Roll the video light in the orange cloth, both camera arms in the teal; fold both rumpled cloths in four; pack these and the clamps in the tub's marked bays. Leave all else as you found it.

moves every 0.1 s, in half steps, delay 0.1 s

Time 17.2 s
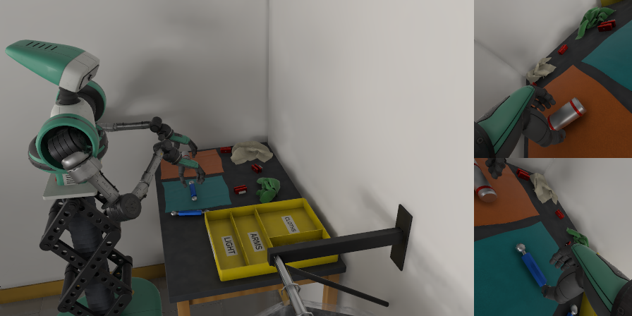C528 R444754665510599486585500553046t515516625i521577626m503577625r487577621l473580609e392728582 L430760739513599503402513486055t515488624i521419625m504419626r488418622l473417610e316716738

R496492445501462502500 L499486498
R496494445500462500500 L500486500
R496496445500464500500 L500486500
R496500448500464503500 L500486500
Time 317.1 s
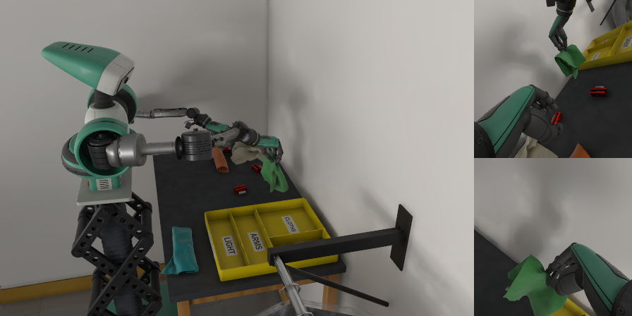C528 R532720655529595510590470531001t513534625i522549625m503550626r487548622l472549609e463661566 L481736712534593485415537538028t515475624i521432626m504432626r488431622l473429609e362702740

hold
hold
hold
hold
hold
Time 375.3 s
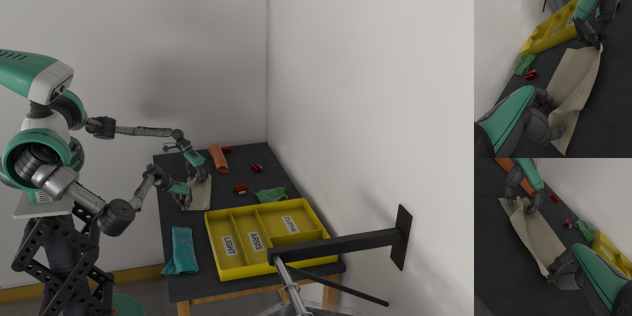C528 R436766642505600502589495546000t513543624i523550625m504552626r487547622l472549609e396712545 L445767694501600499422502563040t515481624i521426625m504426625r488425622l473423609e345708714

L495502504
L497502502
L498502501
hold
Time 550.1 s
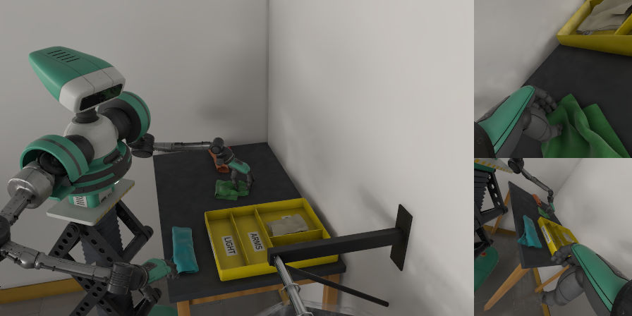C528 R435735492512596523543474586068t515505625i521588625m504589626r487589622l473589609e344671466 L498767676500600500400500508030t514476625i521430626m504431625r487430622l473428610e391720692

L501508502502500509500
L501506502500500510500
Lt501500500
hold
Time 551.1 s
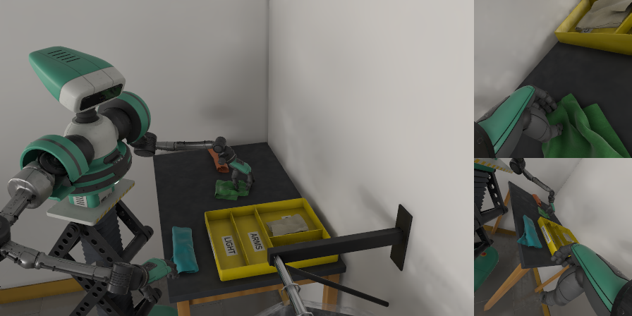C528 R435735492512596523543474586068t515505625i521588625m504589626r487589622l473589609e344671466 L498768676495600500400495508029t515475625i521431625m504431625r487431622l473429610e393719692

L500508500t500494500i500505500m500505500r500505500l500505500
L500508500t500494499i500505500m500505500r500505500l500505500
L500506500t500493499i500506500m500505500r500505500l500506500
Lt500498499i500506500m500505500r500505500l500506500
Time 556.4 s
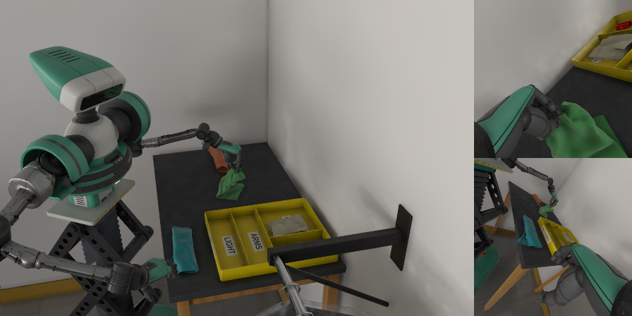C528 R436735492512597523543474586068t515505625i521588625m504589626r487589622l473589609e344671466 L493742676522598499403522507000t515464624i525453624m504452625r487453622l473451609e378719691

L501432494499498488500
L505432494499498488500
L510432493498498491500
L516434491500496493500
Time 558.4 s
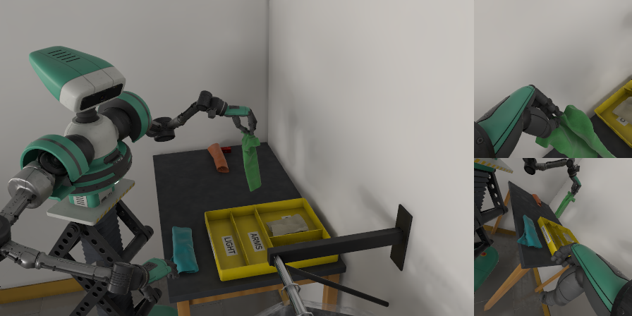C528 R436735492512597523543474586068t515505625i521588625m504589626r487589622l473589609e344671466 L508690653544590501410544498000t515464624i525453624m504452625r487453622l473451609e413705700

hold
hold
hold
hold
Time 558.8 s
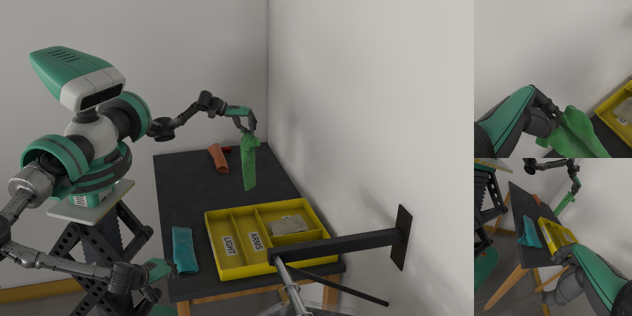C528 R436735492512597523543474586068t515505625i521588625m504589626r487589622l473589609e344671466 L508690653544590501410544498000t515464624i525453624m504452625r487453622l473451609e413705700

hold
hold
hold
hold
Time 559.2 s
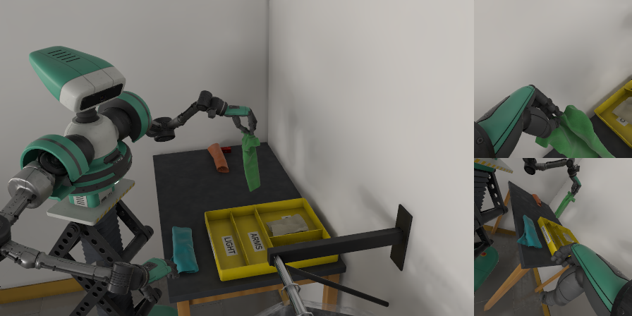C528 R436735492512597523543474586068t515505625i521588625m504589626r487589622l473589609e344671466 L508690653544590501410544498000t515464624i525453624m504452625r487453622l473451609e413705700

hold
L499500498500498500500
hold
L500498500
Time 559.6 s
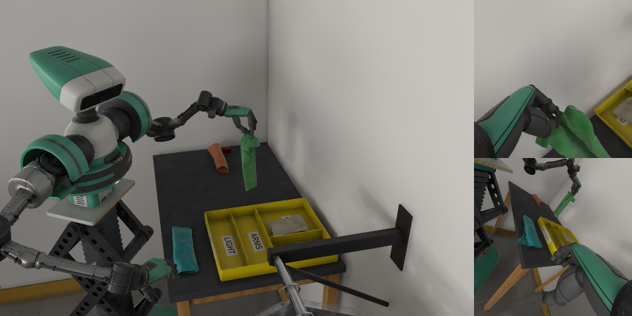C528 R436735492512597523543474586068t515505625i521588625m504589626r487589622l473589609e344671466 L508690653544590501410544497000t515464624i525453624m504452625r487453622l473451609e413705700

hold
hold
hold
hold
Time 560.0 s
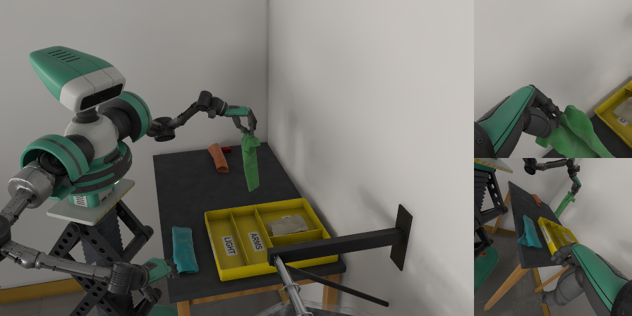C528 R436735492512597523543474586068t515505625i521588625m504589626r487589622l473589609e344671466 L508690653544590501410544497000t515464624i525453624m504452625r487453622l473451609e413705700

hold
hold
hold
hold
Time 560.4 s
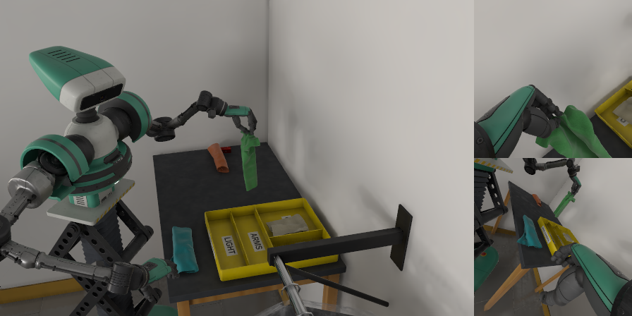C528 R436735492512597523543474586068t515505625i521588625m504589626r487589622l473589609e344671466 L508690653544590501410544497000t515464624i525453624m504452625r487453622l473451609e413705700

hold
hold
hold
hold
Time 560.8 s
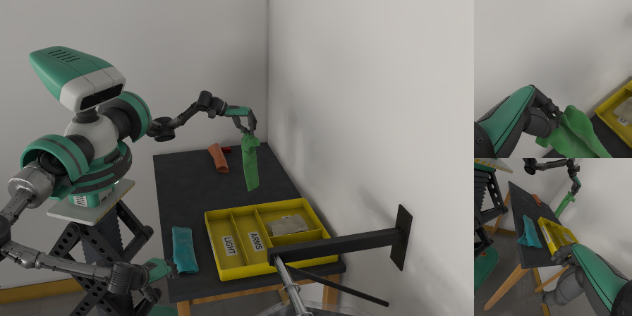C528 R436735492512597523543474586068t515505625i521588625m504589626r487589622l473589609e344671466 L508690653544590501410544497000t515464624i525453624m504452625r487453622l473451609e413705700

hold
hold
hold
hold
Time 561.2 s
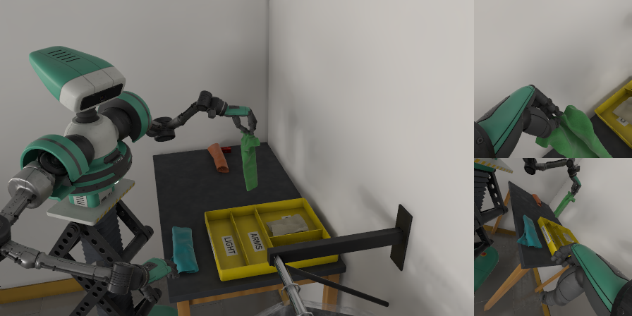C528 R436735492512597523543474586068t515505625i521588625m504589626r487589622l473589609e344671466 L508690653544590501410544497000t515464624i525453624m504452625r487453622l473451609e413705700

hold
hold
L500500483
L501500464502498499500
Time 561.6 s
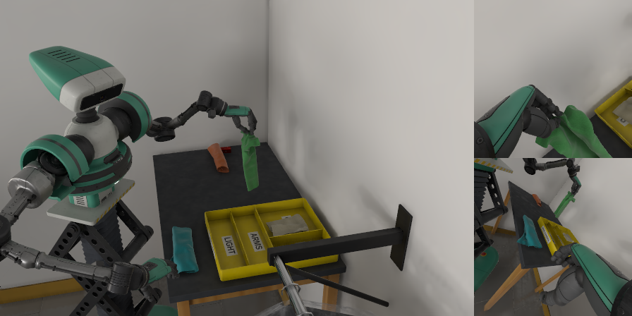C528 R436735492512597523543474586068t515505625i521588625m504589626r487589622l473589609e344671466 L508690653544590501410544497000t515464624i525453624m504452625r487453622l473451609e413705700

L501498444
L501498434500496500500
L497498430500496500500
L493498430500496500500
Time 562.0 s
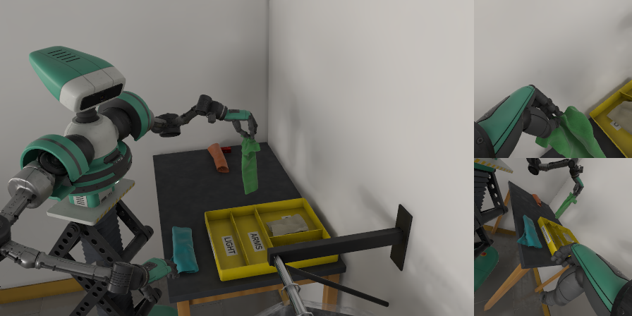C528 R436735492512597523543474586068t515505625i521588625m504589626r487589622l473589609e344671466 L508690643544590502410544496000t515464624i525453624m504452625r487453622l473451609e420701700

L490498433500496500500
L488500434
L487500432498498501500
L484502432498496501500
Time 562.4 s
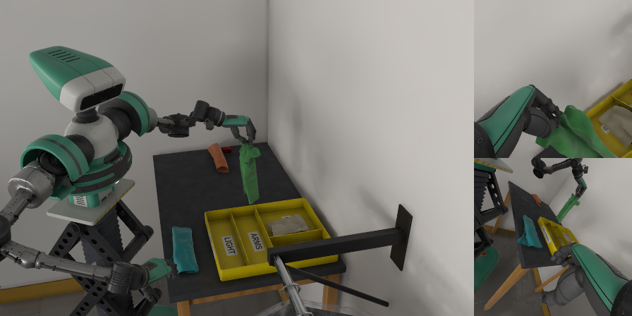C528 R436735492512597523543474586068t515505625i521588625m504589626r487589622l473589609e344671466 L505690628544590504411544493000t515464624i525453625m504452625r487453622l473451609e431699694

L480502430
L476502431501496502500
L471502432
L468502437500496503500
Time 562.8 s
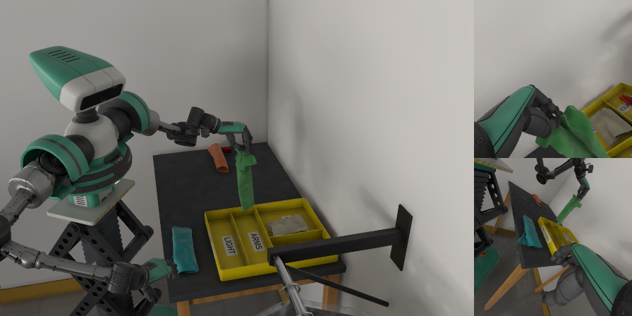C528 R436735492512597523543474586068t515505625i521588625m504589626r487589622l473589609e344671466 L501690614543590505411544490000t515464624i525453625m504452625r487453622l473451609e440703681

L464504442
L462504446498498501500e519518438
L466506451499502498500e480574400
L472512473500498503500e441608374
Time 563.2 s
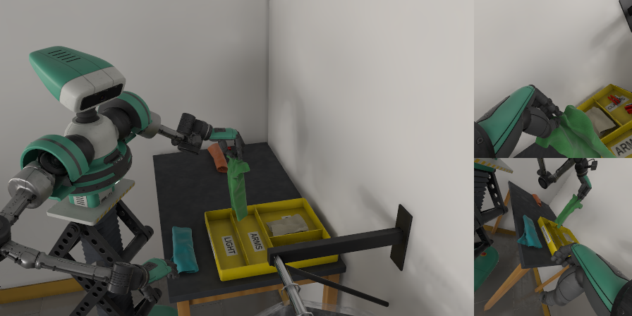C528 R436735492512597523543474586068t515505625i521588625m504589626r487589622l473589609e344671466 L494691603543590505410543489000t515464624i525453625m504452625r487453622l473451609e446706669

L476518488e439584406
L477518492501496504500e462540449
L477516490501498502500e472526469
L482514493501498502500e476520475
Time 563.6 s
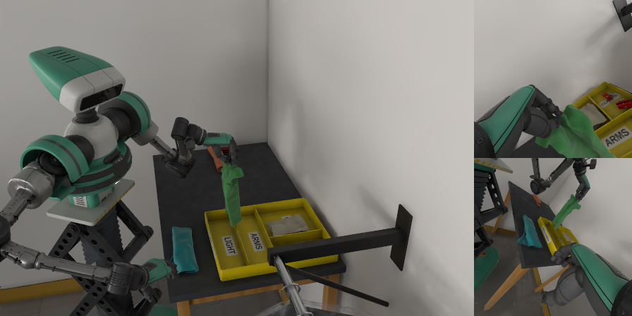C528 R435735492512596523543474586068t515505625i521588625m504589626r487589622l473589609e344671466 L489694599541591506410541487000t515464624i525453625m504452625r487453622l473451609e436722650

hold
hold
hold
L500500500
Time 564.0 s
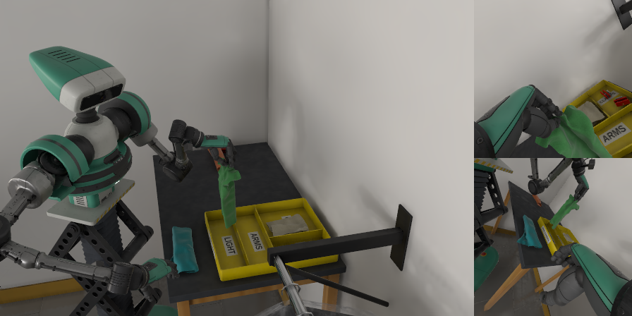C528 R436735492512596523543474586068t515505625i521588625m504589626r487589622l473589609e344671466 L487695599540591506410541487000t515464624i525453625m504452625r487453622l473451609e433724647

hold
hold
hold
hold
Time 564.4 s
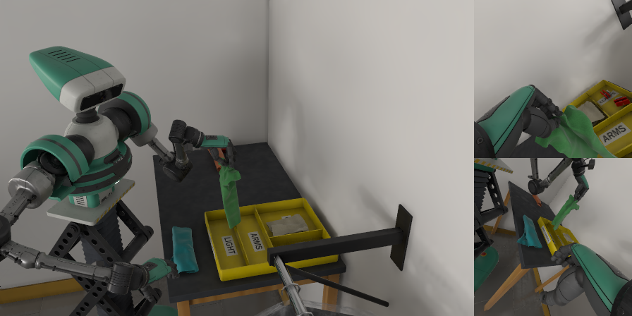C528 R436735492512596523543474586068t515505625i521588625m504589626r487589622l473589609e344671466 L487695599540591506410541487000t515464624i525453625m504452625r487453622l473451609e433724647

hold
hold
hold
hold
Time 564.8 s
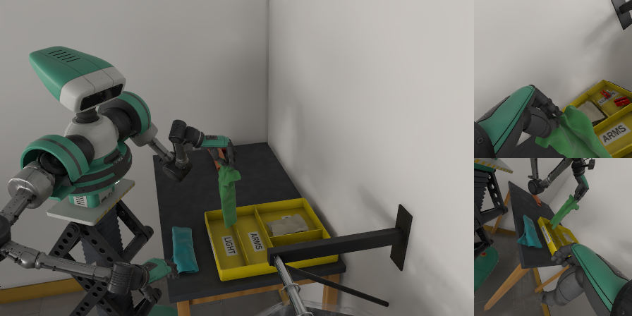C528 R436735492512596523543474586068t515505625i521588625m504589626r487589622l473589609e344671466 L487695599540591506410541487000t515464624i525453625m504452625r487453622l473451609e433724647

hold
L485504496e482512483
L471510492498500501500e467522472
L467522490500500503500e463524480
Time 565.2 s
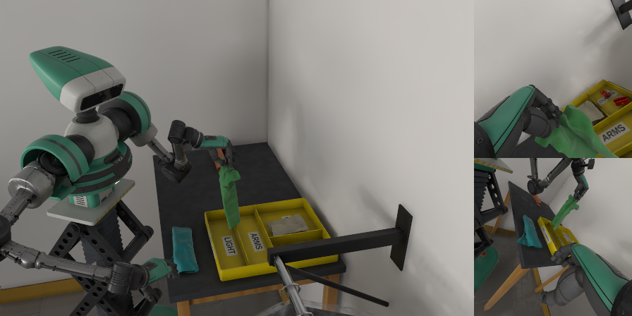C528 R436735492512597523543474586068t515505625i521588625m504589626r487589622l473589609e344671466 L486695598540591506410541487000t515464624i525453625m504452625r487453622l473451609e432725646

L475532494500498503500e467520500
L486544498501498504500e458522507
L497550500499500506500e446526505
L512546503e456520511
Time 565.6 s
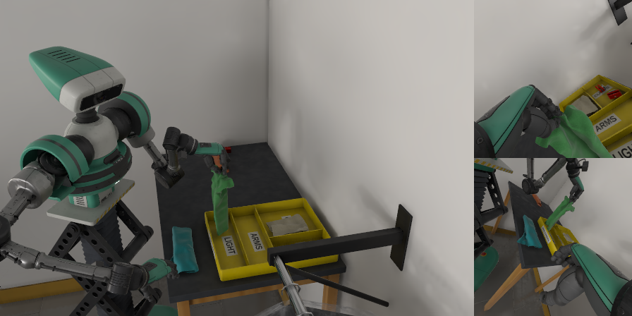C528 R436735492512596523543474586068t515505625i521588625m504589626r487589622l473589609e344671466 L481703597538592506409538486000t515464624i525453625m504452625r487453622l473451609e425730645

L526538508
L541532512
L550528510
L551528512
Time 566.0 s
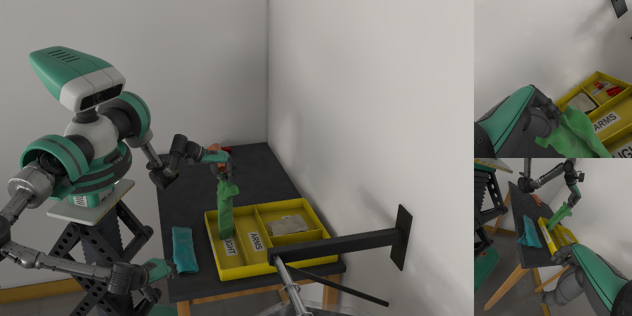C528 R435735492512596523543474586068t515505625i521588625m504589626r487589622l473589609e344671466 L487710598537593506408537486000t515464624i525453625m504452625r487453622l473451609e418733648

L547530510
L543530510
L543530510
L543528510
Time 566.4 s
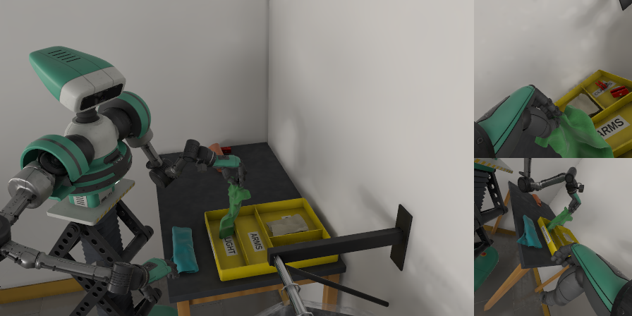C528 R436735492512596523543474586068t515505625i521588625m504589626r487589622l473589609e344671466 L497717600537593506408537486000t515464624i525453625m504452625r487453622l473451609e418732650

L543530510
L546526511
L546526511
L546522511
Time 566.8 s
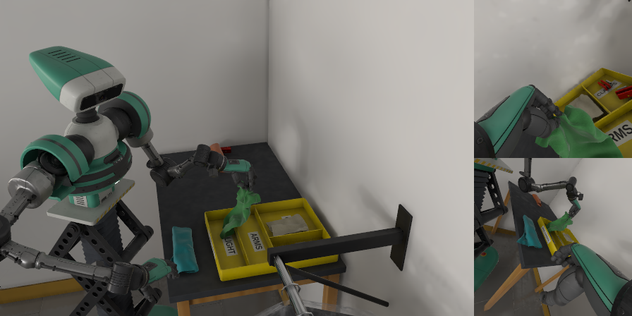C528 R436735492512597523543474586068t515505625i521588625m504589626r487589622l473589609e344671466 L506723602537593506408537486000t515464624i525453625m504452625r487453622l473451609e419732652

L546522511
L548522511
L548522511e518492507
L548518511
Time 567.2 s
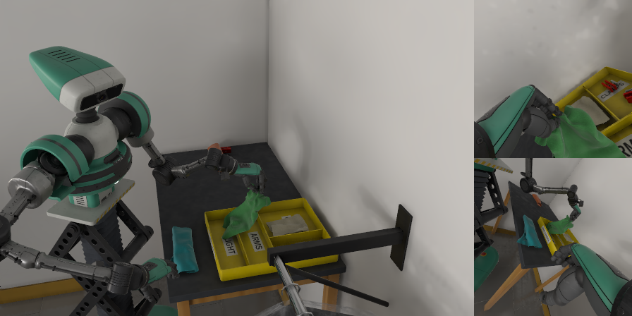C528 R436735492512596523543474586068t515505625i521588625m504589626r487589622l473589609e344671466 L515727604537593506408537486000t515464624i525453625m504452625r487453622l473451609e421731652

L548516511499500498500
L548512511
L548512511499500496500
L546510511501500494500
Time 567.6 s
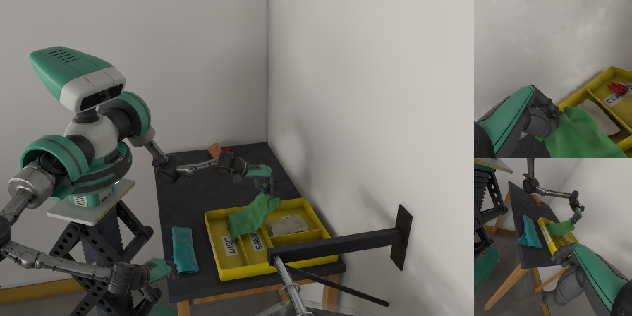C528 R436735492512597523543474586068t515505625i521588625m504589626r487589622l473589609e344671466 L525731606537593506408538486000t515464624i525453625m504452625r487453622l473451609e425729652

L543508510
L533504508500500497500
L525502506500500497500
L512502503
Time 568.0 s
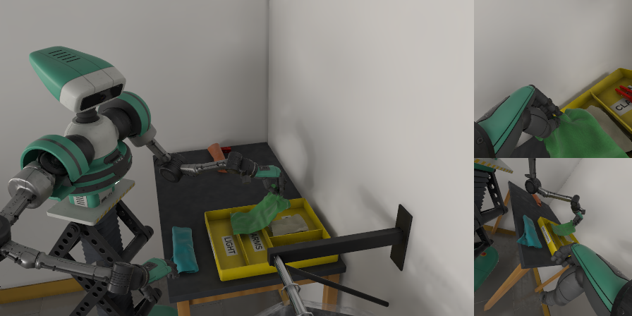C528 R436735492512597523543474586068t515505625i521588625m504589626r487589622l473589609e344671466 L534732608539592506409540486000t515464624i525453625m504452625r487453622l473451609e429727651

hold
hold
hold
hold
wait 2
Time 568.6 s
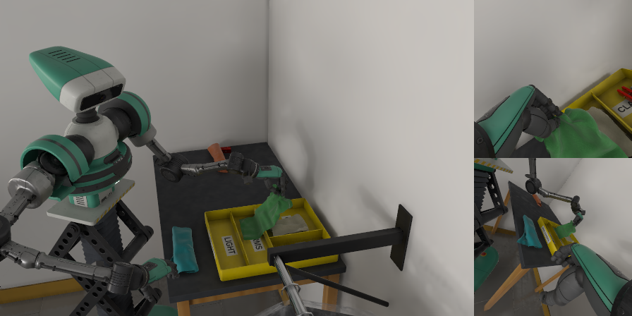C528 R436735492512597523543474586068t515505625i521588625m504589626r487589622l473589609e344671466 L535732608540591506410541486000t515464624i525453625m504452625r487453622l473451609e429727651

L508498501
L520498503499500498500
L530496503
L535498504500500497500
L538496504
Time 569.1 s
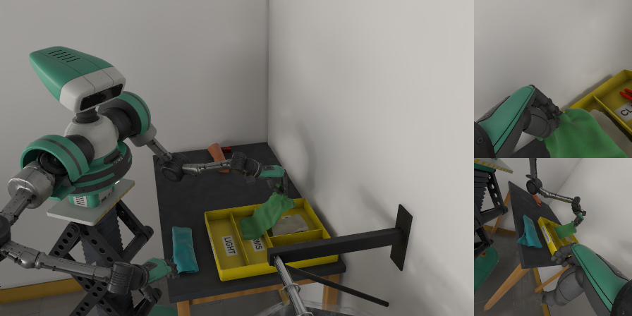C528 R436735492512596523543474586068t515505625i521588625m504589626r487589622l473589609e344671466 L538732608541591506410541486000t515464624i525453625m504452625r487453622l473451609e431726650

L538498504
L536496505500500497500
L536496505
L536496505500500497500
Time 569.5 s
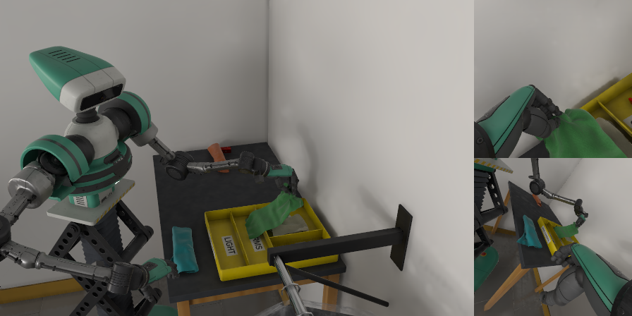C528 R436735492512597523543474586068t515505625i521588625m504589626r487589622l473589609e344671466 L546732609542591506410542486000t515464624i525453625m504452625r487453622l473451609e436723648

L538496504499500496500
L536498505
L535498506500500497500
L529498506500500497500
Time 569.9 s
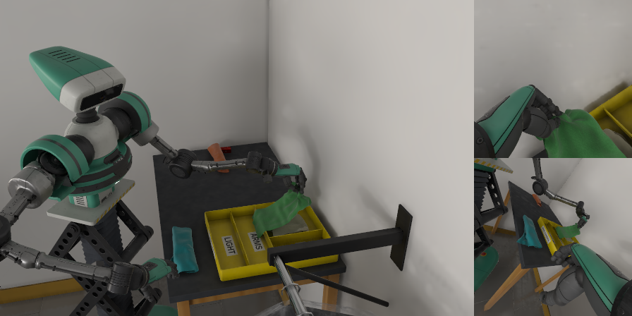C528 R436735492512597523543474586068t515505625i521588625m504589626r487589622l473589609e344671466 L553731610544590507411544486000t515464624i525453625m504452625r487453622l473451609e440719646

L521500504500500497500
L511498502
hold
hold
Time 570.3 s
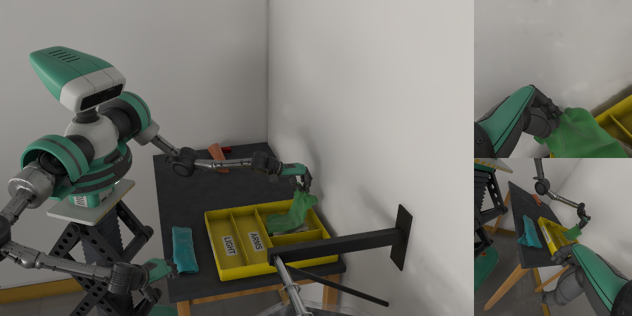C528 R436735492512597523543474586068t515505625i521588625m504589626r487589622l473589609e344671466 L558731611545589507412545486000t515464624i525453625m504452625r487453622l473451609e442717645

hold
hold
hold
hold
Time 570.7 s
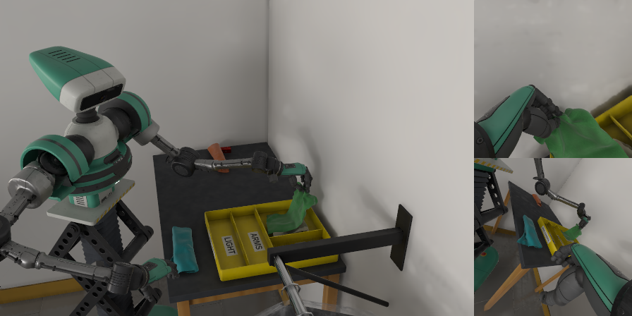C528 R436735492512597523543474586068t515505625i521588625m504589626r487589622l473589609e344671466 L559731611545589507412546486000t515464624i525453625m504452625r487453622l473451609e442717645

hold
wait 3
L498510501
L496522501
L489530498
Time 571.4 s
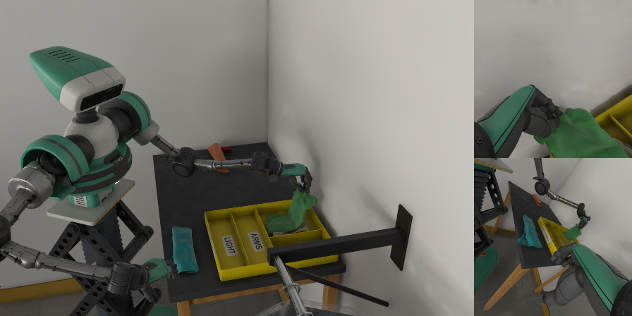C528 R436735492512596523543474586068t515505625i521588625m504589626r487589622l473589609e344671466 L558732611545589507412546486000t515464624i525453625m504452625r487453622l473451609e442717645

L482530496500502500500
L474524495e481516514
L466520495
L461514492
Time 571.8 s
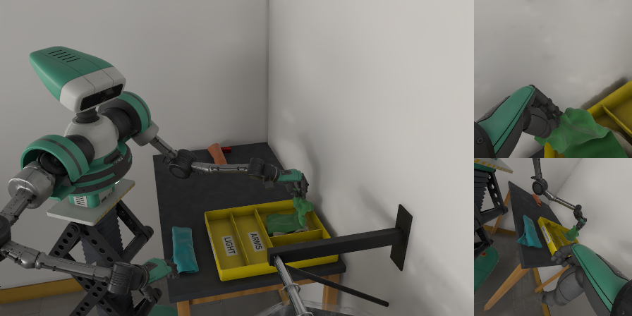C528 R436735492512596523543474586068t515505625i521588625m504589626r487589622l473589609e344671466 L554738610545589506412546487000t515464624i525453625m504452625r487453622l473451609e439720647

L458514491
L461514492
L464514492500500503500
L471512494
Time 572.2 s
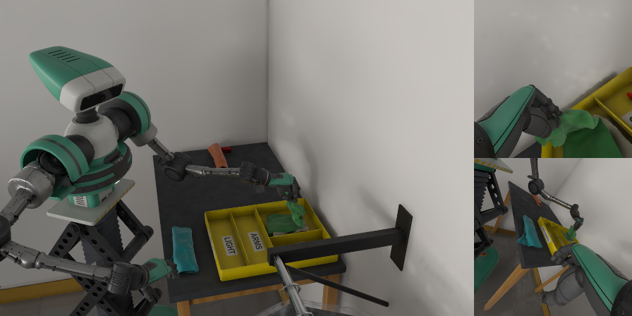C528 R436735492512596523543474586068t515505625i521588625m504589626r487589622l473589609e344671466 L547741609545589506412546487000t515464624i525453625m504452625r487453622l473451609e433724649

L479506496
L489504498501500502500
hold
hold
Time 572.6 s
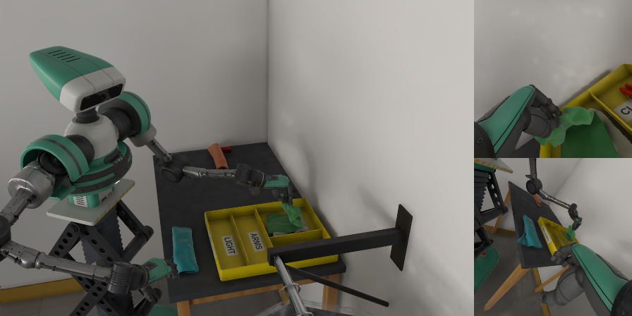C528 R436735492512596523543474586068t515505625i521588625m504589626r487589622l473589609e344671466 L542742608544590506411544487000t515464624i525453625m504452625r487453622l473451609e430726650

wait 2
L492502499
L484506499500504500500
L474512499498506501500
L473516500498508501500
